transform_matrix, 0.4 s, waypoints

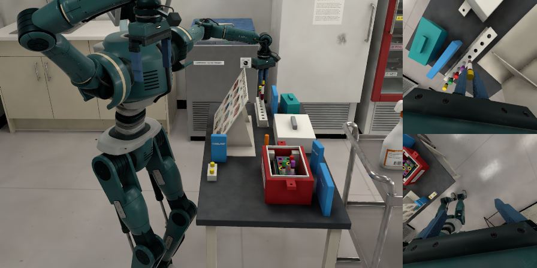R 344 -335 571, 0 0 -100, 0 -100 0, 110. L 258 689 194, 0 0 -100, -58 -81 0, 15. Base. Camera 915 -1107 880, -44 77 -46, 88 48 -2
right matrix: 1.000 0.000 0.000 0.344 0.000 -1.000 0.000 -0.335 0.000 0.000 -1.000 0.571; gripper: 0.110
left matrix: 0.815 -0.580 0.001 0.258 -0.580 -0.815 -0.003 0.689 0.002 0.002 -1.000 0.194; gripper: 0.015
base: 0.000 0.000 0.000

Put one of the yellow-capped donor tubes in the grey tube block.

right matrix: 1.000 0.000 0.000 0.345 0.000 -1.000 0.000 -0.335 0.000 0.000 -1.000 0.570
left matrix: 0.816 -0.577 0.005 0.271 -0.577 -0.816 0.003 0.664 0.002 -0.005 -1.000 0.252; gripper: 0.009
